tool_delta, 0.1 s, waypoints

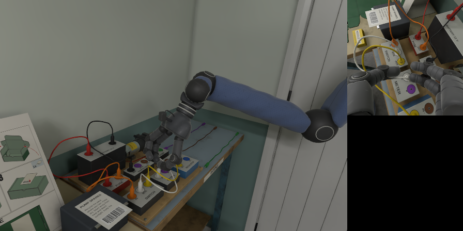R -24 387 639, -43 86 -29, -56 0 83, 21, tips 0 -22 159, 15 21 160, -15 21 161. Base. Camera 1304, 3 33 94, 100 -8 0

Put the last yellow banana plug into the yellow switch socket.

R492516473488504523501t500500500i500500500m500500500 B500500500
